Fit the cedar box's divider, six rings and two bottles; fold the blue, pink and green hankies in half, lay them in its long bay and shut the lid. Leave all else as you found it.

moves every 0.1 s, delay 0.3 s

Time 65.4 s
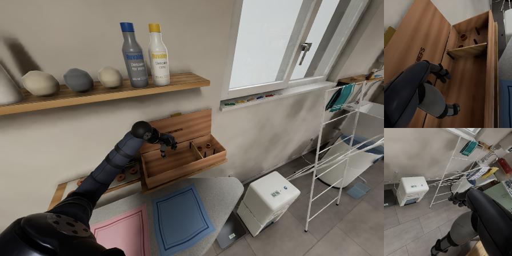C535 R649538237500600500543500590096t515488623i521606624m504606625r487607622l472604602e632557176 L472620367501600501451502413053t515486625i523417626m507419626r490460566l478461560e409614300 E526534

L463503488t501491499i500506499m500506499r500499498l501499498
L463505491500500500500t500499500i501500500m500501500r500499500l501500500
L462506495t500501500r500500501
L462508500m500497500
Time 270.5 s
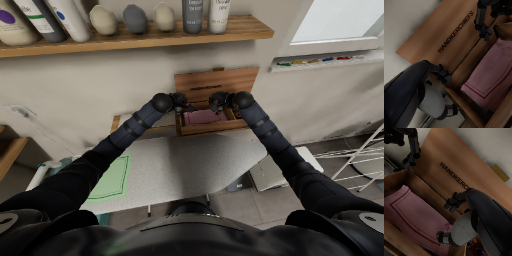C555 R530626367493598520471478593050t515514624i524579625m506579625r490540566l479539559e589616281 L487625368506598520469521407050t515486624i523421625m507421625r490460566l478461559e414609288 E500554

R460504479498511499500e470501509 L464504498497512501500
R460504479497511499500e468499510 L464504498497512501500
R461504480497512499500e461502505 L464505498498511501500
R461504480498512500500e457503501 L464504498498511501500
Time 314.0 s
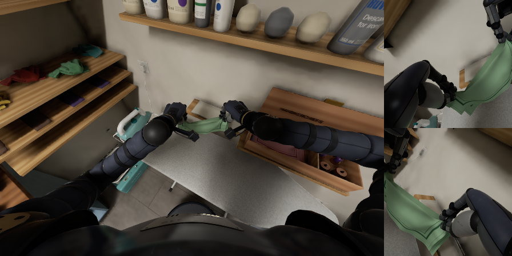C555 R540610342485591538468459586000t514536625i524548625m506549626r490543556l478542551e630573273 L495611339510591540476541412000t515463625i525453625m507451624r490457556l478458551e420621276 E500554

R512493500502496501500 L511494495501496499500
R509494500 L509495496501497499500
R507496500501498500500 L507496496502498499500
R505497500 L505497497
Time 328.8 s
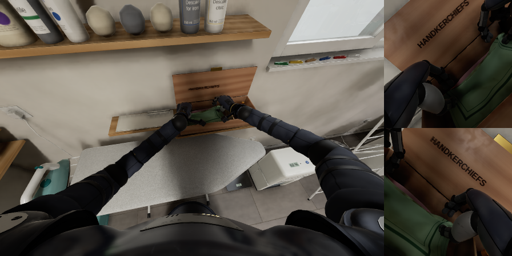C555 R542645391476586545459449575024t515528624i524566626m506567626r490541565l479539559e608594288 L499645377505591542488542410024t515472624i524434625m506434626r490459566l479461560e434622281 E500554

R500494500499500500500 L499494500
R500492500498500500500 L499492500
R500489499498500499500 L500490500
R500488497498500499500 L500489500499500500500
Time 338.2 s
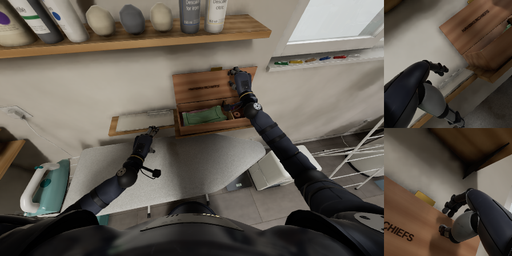C555 R553598394484542589492409542023t515528624i524566625m506566625r490541565l479539559e602614272 L457643331511577563487564424096t515512623i524394624m506394625r490459566l479461560e392614225 E500554

R499499501
R499499503
R499498505499500500500
R499497506
R499496507498500500500
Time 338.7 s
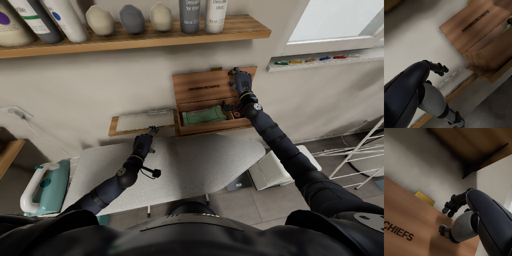C555 R553598394484543589492409542023t515528624i524566625m506566625r490541565l479539559e602614272 L457643331510577563487564424096t515512623i524394624m506394625r490459566l479461560e392614225 E500554

R498497508
R499495510498500500500
R498496510497500499500
R499497510
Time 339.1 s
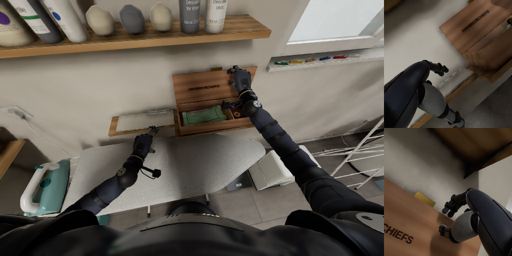C555 R552597396484544588492410543023t515528624i524566625m506566625r490541565l479539559e602612275 L457643331510577563487564424096t515512623i524394624m506394625r490459566l479461560e392614225 E500554

R498499509499500500500
R498500509499500500500
R498500508498500500500
R498500508
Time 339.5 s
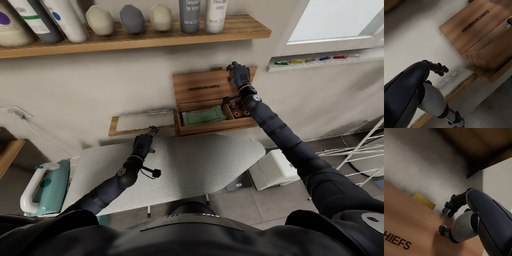C555 R552595401484547587492412546023t515528624i524566625m506566625r490541565l479539559e602607281 L457643331510577563487564424096t515512623i524394624m506394625r490459566l479461560e392614225 E500554

R499500508
R499500507499500499500
R499500506
R499502504
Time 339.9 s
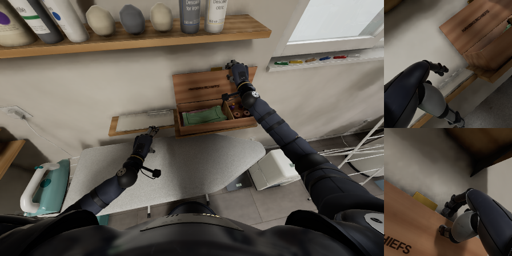C555 R551595405484549586492413548023t515528624i524566625m506566625r490541565l479539559e602606283 L457643331510577563487564424096t515512623i524394624m506394625r490459566l479461560e392614225 E500554

R499502502
R500502501
R500503500
R500504500
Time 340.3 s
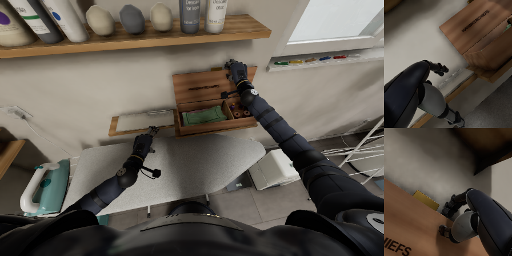C555 R550596407484550585491413549023t515528624i524566625m506566625r490541565l479539559e600605286 L457643331510577563487564424096t515512623i524394624m506394625r490459566l479461560e392614225 E500554

R500503500
R500502500
R500503500i500500501
hold
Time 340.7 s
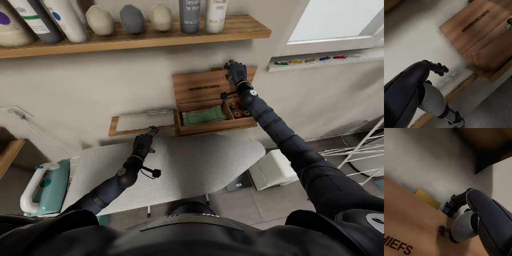C555 R551597408484549586491413549023t515528624i524566625m506566625r490541565l479539559e599606285 L457643331511577563487564424096t515512623i524394624m506394625r490459566l479461560e392614225 E500554

Ri499499500
hold
Ri499498499
Rm500498499
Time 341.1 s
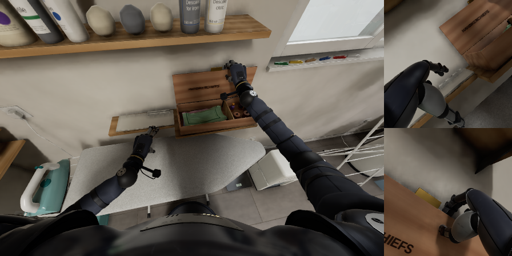C555 R551598408484549586491413548025t515528624i524567626m506567626r490541565l479539559e599607285 L457643331511577563487564424096t515512623i524394624m506394625r490459566l479461560e392614225 E500554

R501501500i500497500
R501501499i500497500
R501501497m500497499
R501501496i500497499
R501501496500500500500
R501501495501500501500i500496499
R502501494
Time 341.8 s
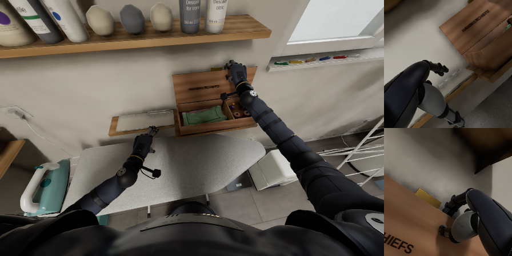C555 R551597407484549586491413548024t515528624i524567626m506567625r490541565l479539559e600607284 L457643331511577563487564424096t515512623i524394624m506394625r490459566l479461560e392614225 E500554

R502502494501500500500
R501502495m500497500
R501502496i499497499
R501502497500500500500
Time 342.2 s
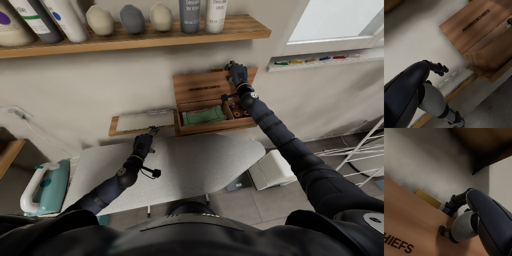C555 R551597405484548586492412547023t515528624i524566625m506566625r490541565l479539559e600608283 L457643331511577563487564424096t515512623i524394624m506394625r490459566l479461560e392614225 E500554

R501502497m499497499
hold
hold
hold
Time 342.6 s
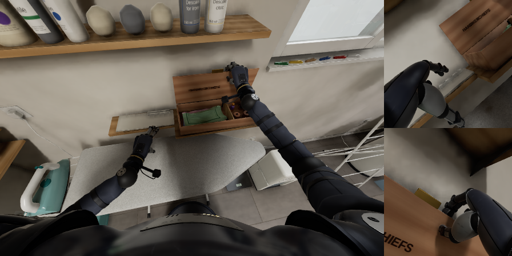C555 R551597403484547587491412546023t515528624i524565625m507565626r490541565l479539559e600609281 L457643331511577563487564424096t515512623i524394624m506394625r490459566l479461560e392614225 E500554

R501500499i500498500m500499499
R501500497
R501501495501500500500i500499500m501500500e503501496
R502501493
R502501492t500500501
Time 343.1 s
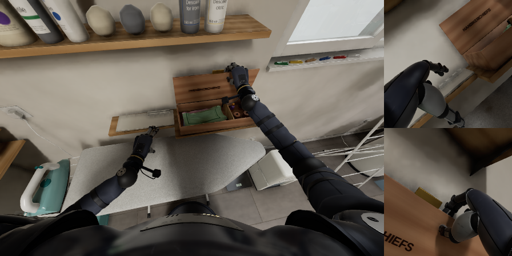C555 R552597402484548587491412547022t515528624i524565625m506565625r490541565l479539559e601609280 L457643331511577563487564424096t515512623i524394624m506394625r490459566l479461560e392614225 E500554

R502500491
R502501489i499500500m500501500
R502501488
R502502487t500500499i500501500
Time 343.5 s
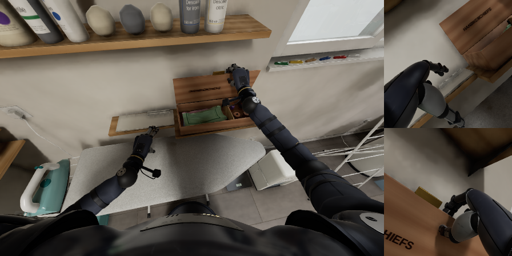C555 R552598399484547587491412546022t515528625i524564625m507565625r490541565l479539559e603610278 L457643331511577563487564424096t515512623i524394624m506394625r490459566l479461560e392614225 E500554

R502502487
R503503489
R502503490
R501503491
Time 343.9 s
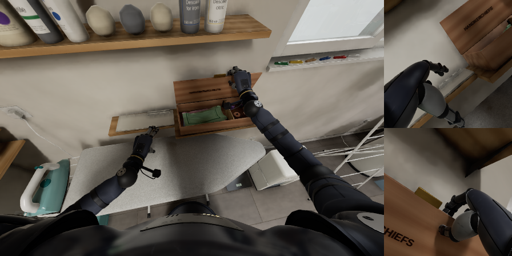C555 R553598394484547587491412546023t515528625i523565625m507566625r490541565l479539559e605610274 L457643331511577563487564424096t515512623i524394624m506394625r490459566l479461560e392614225 E500554

R501502493
R501502495
R501501496
hold
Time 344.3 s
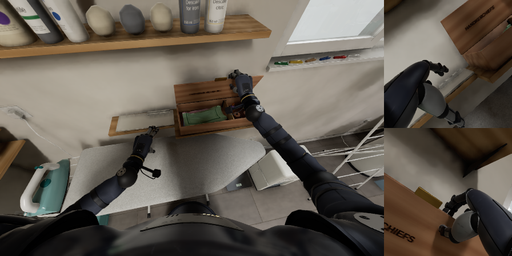C555 R554600390484547587491412546023t515528624i523566625m507566625r490541565l479539559e607612270 L457643331511577563487564424096t515512623i524394624m506394625r490459566l479461560e392614225 E500554

R501500499
hold
hold
R500501498
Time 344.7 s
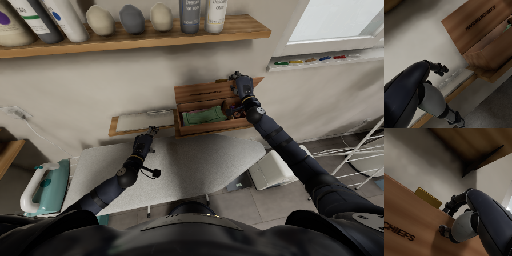C555 R554600388484547587491412546023t515528624i523566625m507566625r490541565l479539559e607612269 L457643331510577563487564424096t515512623i524394624m506394625r490459566l479461560e392614225 E500554

R500503496
R500504495
R500504493
R500505491
R500507490499500500500
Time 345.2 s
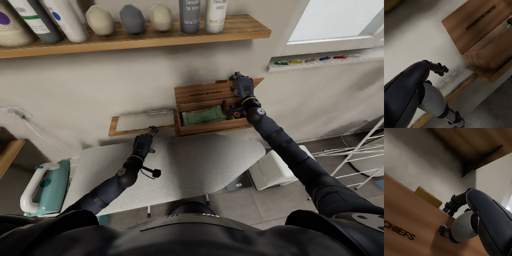C555 R554601387484547587491412546023t515528624i523566625m507566625r490541565l479539559e607613267 L457643331511577563487564424096t515512623i524394624m506394625r490459566l479461560e392614225 E500554

R499507488e505500491
R498508487499500500500e504501490
R496509486499500500500
R494509485498500500500
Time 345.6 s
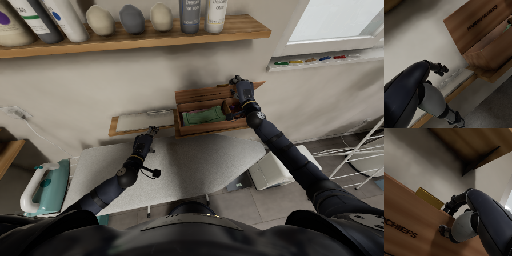C555 R554604383484547587491412547023t515528624i523566625m507566625r490541565l479539559e608614263 L457643331511577563487564424096t515512623i524394624m506394625r490459566l479461560e392614225 E500554

R494509486
R494509486499500500500
R493510486499500500500
R493510487499500500500
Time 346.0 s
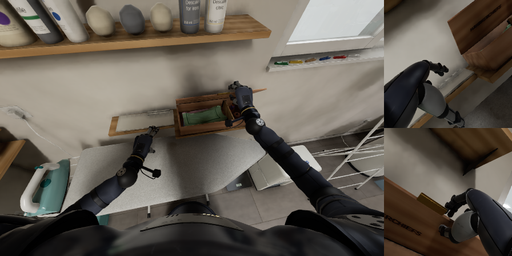C555 R552608377484549586491413548023t515527624i523566625m507566625r490541565l479539559e609616258 L457643331510577563487564424096t515512623i524394624m506394625r490459566l479461560e392614225 E500554

R493511488499500499500t500501500
R493511488499500499500
R494512488499500500500e499503491
R495513488498500500500t500502500e499503490
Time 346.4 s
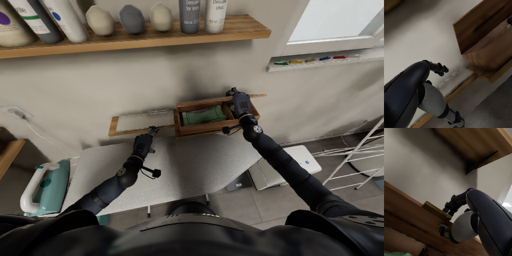C555 R549612371484550585491414550024t515527624i523566625m507566625r490541565l479539559e607618253 L457643331510577563487564424096t515512623i524394624m506394625r490459566l479461560e392614225 E500554

R496513489e498504489
R497513489499500500500
R497513490499500500500t500502500
R497512491499500500500
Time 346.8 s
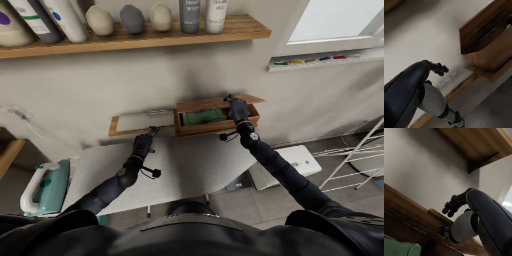C555 R547618365485552584491415552023t515527624i523566625m507566625r490541565l479539559e606620249 L457643331511577563487564424096t515512623i524394624m506394625r490459566l479461560e392614225 E500554

R498512492498500500500
R499511494
R500510495t501501500
R500509496499500499500
